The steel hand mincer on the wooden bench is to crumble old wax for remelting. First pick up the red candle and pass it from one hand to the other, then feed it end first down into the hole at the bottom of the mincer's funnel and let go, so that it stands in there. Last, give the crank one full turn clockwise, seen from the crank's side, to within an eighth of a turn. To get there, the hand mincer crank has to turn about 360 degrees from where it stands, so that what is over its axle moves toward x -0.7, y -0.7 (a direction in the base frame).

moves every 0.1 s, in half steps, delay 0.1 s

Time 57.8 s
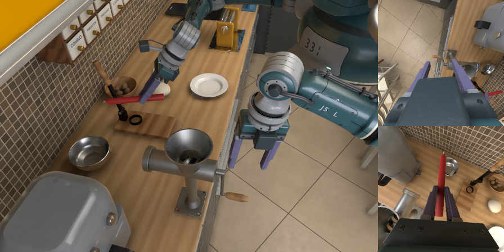C545 R462642425440580493490500599018e518593481 L527631349487599507401486501050e586587329

R499390508499488506500 L472488520504510513500
R507412495498480510500 L472486522504510515500
R513446482498472514500 L470486521502510514500
R517478470497466518500 L470486521502512514500
R518496466495464517500 L470486521504512515500
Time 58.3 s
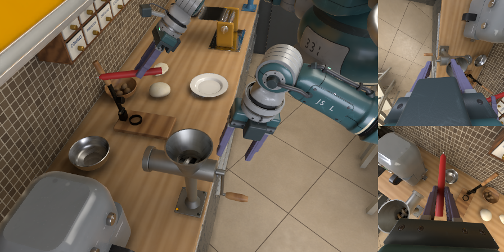C545 R464624424436574482474500597018e520588486 L521628354477597511403476509050e585587330

R520510467495464517500 L472486520504510515500
R522512467495466517500 L472488522504510515500
R522512465495464517500 L470486521504510515500
R522512465495464515500 L472486522504510515500
R524512465495464515500 L472486522504510515500
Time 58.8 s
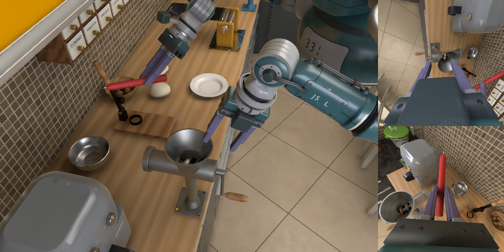C545 R469626416434563459446498584018e524591493 L514624359466593516408464517050e583588331

R524512465495466517500 L472486522502512514500
R524510465497464518500 L472486522502512514500
R524510467497464518500 L472486522504510515500
R526510468495464517500 L472488520504508513500
R528512468495464517500 L475488518502508512500
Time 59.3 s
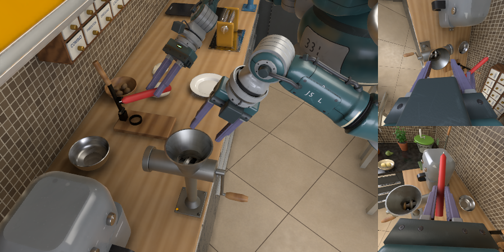C545 R476629406442551436422489562018e527594497 L506621365456587522416452524050e581589334

R528512466495464517500 L477488518502510512500
R526512468495464517500 L479488517502510512500
R526512468495464517500 L479490515502508511500
R528512468497466518500 L481490515502506511500
R525510470497468516500 L484490513503506509500
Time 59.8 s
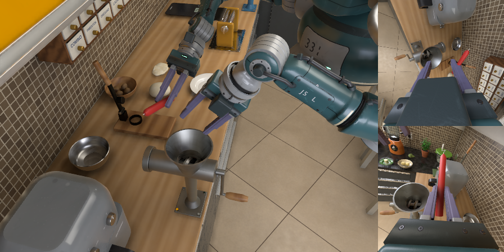C545 R482632398458541419409478536018e527596497 L501618369450582527423444529050e579589335

R525510472498470514500 L484490513503506509500
R520508477496472513500 L484492511503506509500
R520508479496476512500 L486494510501506508500
R515506484498480510500 L488494508501504506500
R514506486499484508500 L490494509501504506500
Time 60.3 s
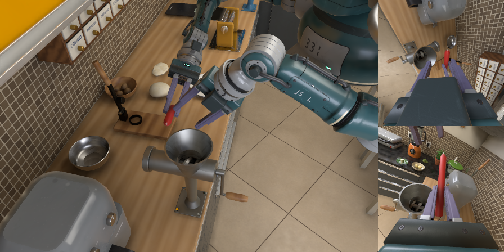C545 R487634393472535411406469517018e525594495 L498616372447579531428439532050e578590336

R509504493499490504500
L498500502
hold
hold
hold
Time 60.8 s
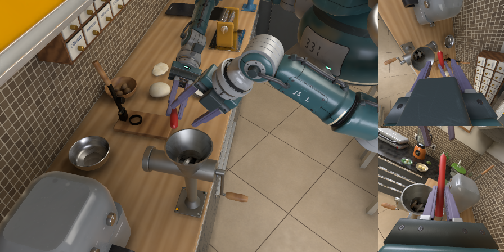C545 R489635392477534409406467512018e524592493 L496616373445577532430437533050e578590337

L490514509
L479530515
L470544519502500500500
L471544517
L473542518
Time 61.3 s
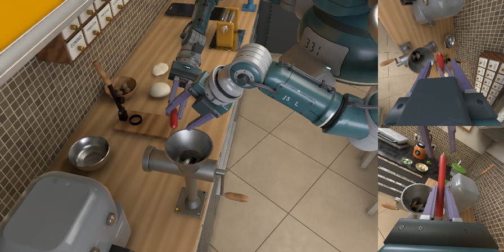C545 R489635392476534409406467512018e524592493 L492622376445577532430437532050e576592340

L475536516
L480530513
L484522510500500500500
L491512505
L498504502
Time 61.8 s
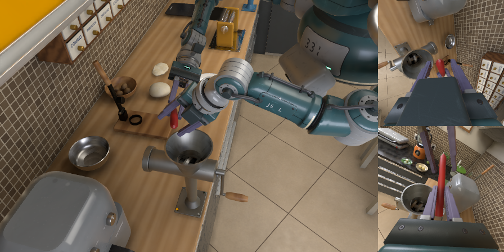C545 R489635392476534409406467512018e524592493 L487630379445577533430437532050e572596345

hold
L500500500500500500460
L500500500500500500460
L500500500502500500460
hold
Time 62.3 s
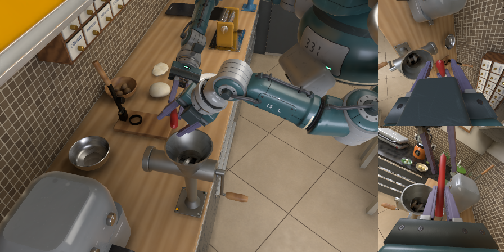C545 R489635392476534409406467512018e524592493 L487630379445577533430437532050e572596346

hold
L500500500500500500460
hold
hold
hold
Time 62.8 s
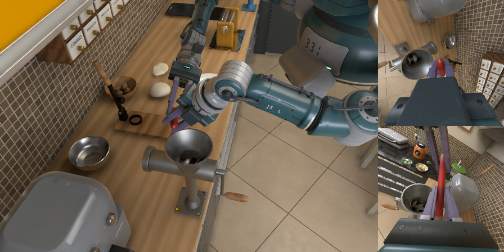C545 R489635392477534409406467512018e524592493 L487630379445577533430436532017e572596346

hold
hold
hold
R500500500500500500532
hold
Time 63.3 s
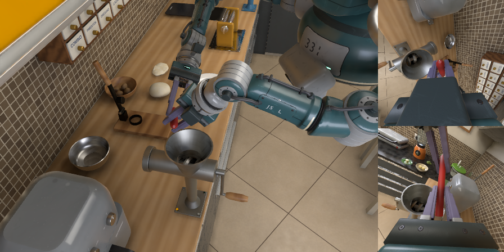C545 R489635392477534409406467512018e524592493 L487630379445577533430436532017e572596346

hold
hold
hold
hold
hold
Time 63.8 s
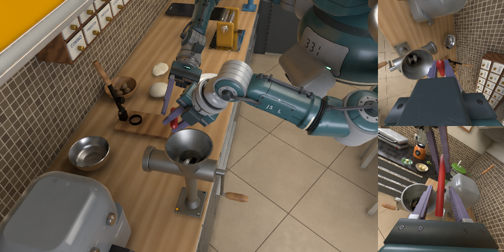C545 R489635392477534409406467512050e524592493 L487630379445577533430436532017e572596346

hold
R502496511
R507488532
R509480556
R508478576500500502500e542470552
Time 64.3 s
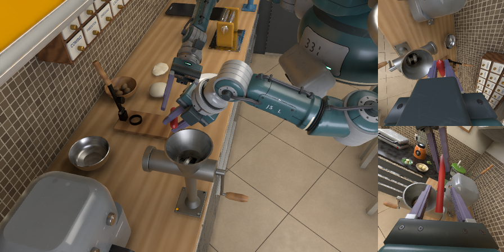C545 R489633396476534409406467512050e525591495 L487630379445577533430436532017e572596346

R487492577e537488547 L500498498496502499500
R455518563e511506516 L501494494488506500500
R425540546e487518484 L502490490479510503500e497490506
R414550532e468526462 L504490487475514504500e498480502
R443534525e480522474 L505488485471516503500
